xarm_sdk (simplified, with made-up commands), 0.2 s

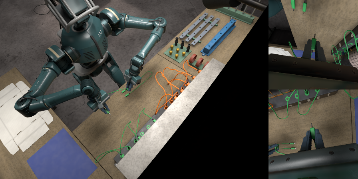R 435 -226 257, 30 2 -95, 0 -100 -2, 11. L 387 -10 168, -2 -51 -86, 100 -9 3, 11. Base. Camera 870 -337 1134, -40 31 -86, 72 68 -9
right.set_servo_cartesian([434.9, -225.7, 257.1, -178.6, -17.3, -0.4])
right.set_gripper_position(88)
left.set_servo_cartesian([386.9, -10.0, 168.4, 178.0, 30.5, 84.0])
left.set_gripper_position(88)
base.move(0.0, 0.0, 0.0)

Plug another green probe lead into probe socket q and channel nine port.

right.set_servo_cartesian([479.6, -237.1, 274.8, -176.7, -20.5, -1.6])
right.set_gripper_position(3)
left.set_servo_cartesian([431.5, -44.8, 149.6, 174.6, 37.1, 91.7])
left.set_gripper_position(3)
base.move(0.0, -0.2, 0.0)
